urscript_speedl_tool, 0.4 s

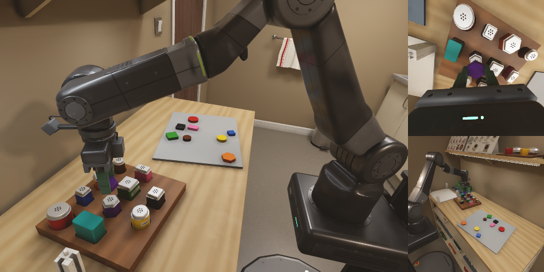R -196 370 400, 0 100 0, -18 0 98, 38. Camera 497, 4 50 87, 100 -8 0

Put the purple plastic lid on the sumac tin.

speedl(in_tool([0.003, -0.004, 0.013, 0.00, 0.00, 0.02]), a=5)
rq_move(192)
